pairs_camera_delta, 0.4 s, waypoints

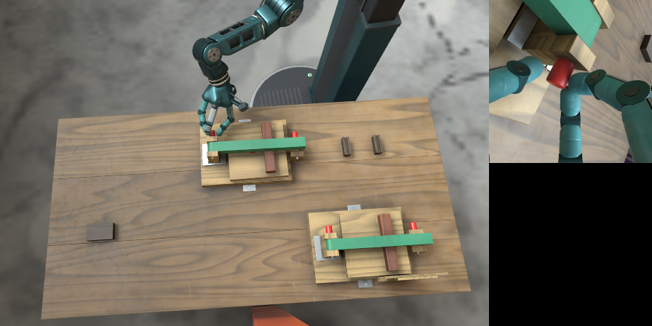R -109 -100 1209, -30 85 43, -86 -6 -50, 17, tips 0 -36 153, 6 4 150, -6 4 150. Base. Camera 1221, -1 -30 -95

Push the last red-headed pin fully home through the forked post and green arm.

position x=+4 y=-18 z=+13 rotation rx=+0.0 ry=+0.0 rz=+0.1 grip=-15 thumb thumb_x=+0 thumb_y=+0 thumb_z=+0 index index_x=-5 index_y=-3 index_z=-3 middle middle_x=+5 middle_y=-3 middle_z=-3 | base forward=+0 left=+0 turn_left=+0.0
